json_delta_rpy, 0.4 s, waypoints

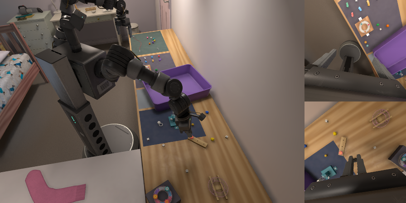R 26 -801 184, 11 -24 -96, -91 -42 0, 11. L 457 -16 369, 0 0 -100, 0 -100 0, 110. Base. Camera -482 -1016 926, 55 47 -69, 59 -81 -8

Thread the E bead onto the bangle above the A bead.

{"right": {"position": {"x": 71.2, "y": 79.1, "z": 48.4}, "rotation": {"roll": 0.5, "pitch": -0.3, "yaw": -28.4}, "grip": 0.07}, "left": {"position": {"x": 0.0, "y": -0.1, "z": -0.1}}, "base": {"forward": -0.2, "left": 0.0, "turn_left": 0.0}}
